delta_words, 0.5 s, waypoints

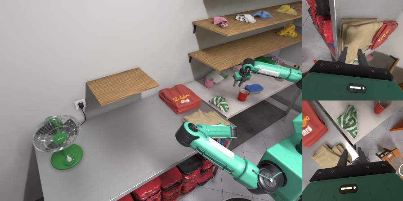R 678 809 1249, -1 97 24, 100 -1 6, 32. L 468 1002 939, -10 72 69, -39 -67 63, 33. Base. Camera 1974, 0 61 79, 100 -1 0

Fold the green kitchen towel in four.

R left 1 down 143 away 16 ccw 10 tipright 2 open 7 L right 0 B500500500
